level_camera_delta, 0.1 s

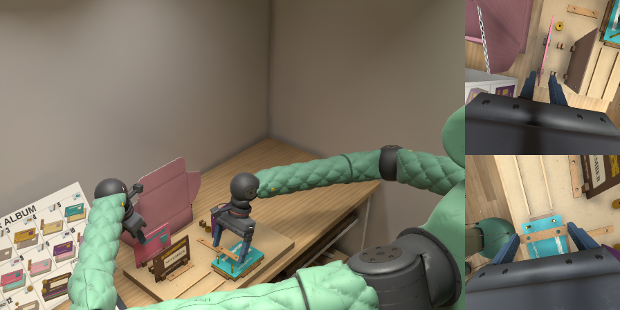R -30 1024 1178, -25 94 -25, -72 -1 69, 96. L -300 975 1192, 20 94 28, 74 4 -68, 26. Camera 1942, -1 51 86, 100 2 0

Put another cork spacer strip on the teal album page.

R499500497500497500490 L500500500
